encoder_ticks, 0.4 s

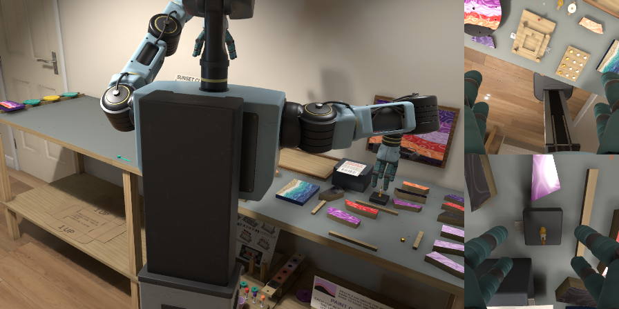R joints 104 65 -124 73 -78 71 25, 500 -484 78, 0 0 -100, -93 36 0, 64, tips 19 -41 131, 19 40 131, -19 40 131, -19 -40 131. L joints 127 2 -113 25 -55 115 -67, 555 133 452, 0 0 -100, 0 -100 0, 112, tips 19 66 131, 19 -66 131, -19 -66 131, -19 66 131. Torso joints 725. Base. Camera -808 -235 649, 91 19 -38, 22 -97 4
3230,2793,639,2881,1162,2861,2331,64,19,-41,131,19,40,131,-19,40,131,-19,-40,131,3496,2069,758,2330,1426,3357,1287,112,19,66,131,19,-66,131,-19,-66,131,-19,66,131,725,0,0,2048

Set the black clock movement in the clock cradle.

3164,2769,637,2852,1174,2800,2324,65,19,-41,131,19,40,131,-19,40,131,-19,-40,131,3495,2068,758,2328,1426,3357,1287,112,19,66,131,19,-66,131,-19,-66,131,-19,66,131,725,0,0,2048
